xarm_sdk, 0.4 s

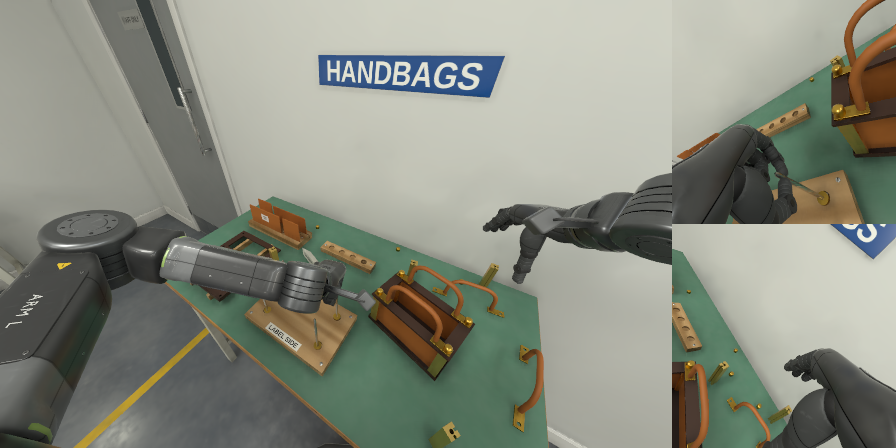R 422 -307 1104, 17 0 -98, 98 0 17, 96, tips 15 -12 123, 21 106 124, 4 106 125, -13 107 122, -28 104 102. L 434 20 924, 10 -3 -100, -96 26 -10, 0, tips 18 -36 106, 19 -53 108, 7 -45 63, -10 -43 56, -22 -42 51. Base. Camera 95 2 1409, 79 4 -61, 4 -100 0
right.set_servo_cartesian([422.4, -306.9, 1103.7, 170.0, -0.1, 90.1])
right.set_gripper_position(850)
right.move_thumb(15.0, -12.0, 123.1)
right.move_index(21.1, 105.6, 124.2)
right.move_middle(3.9, 106.3, 125.3)
right.move_ring(-12.5, 106.7, 121.6)
right.move_little(-28.1, 104.4, 102.2)
left.set_servo_cartesian([434.3, 19.6, 923.9, -174.3, 0.0, -105.2])
left.set_gripper_position(0)
left.move_thumb(17.8, -36.5, 105.7)
left.move_index(19.3, -53.0, 107.8)
left.move_middle(6.6, -45.0, 62.6)
left.move_ring(-9.9, -42.9, 56.2)
left.move_little(-22.2, -41.6, 51.0)
base.move(0.0, 0.0, 0.0)

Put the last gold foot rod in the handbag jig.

right.set_servo_cartesian([422.6, -306.9, 1103.7, 170.1, -0.1, 90.1])
left.set_servo_cartesian([434.6, 19.7, 920.4, -174.3, 0.0, -105.2])
left.set_gripper_position(1)
left.move_thumb(17.6, -35.3, 106.0)
left.move_index(19.0, -55.0, 108.1)
left.move_middle(6.5, -45.1, 63.3)
left.move_ring(-10.0, -43.1, 56.0)
left.move_little(-21.9, -41.6, 50.9)
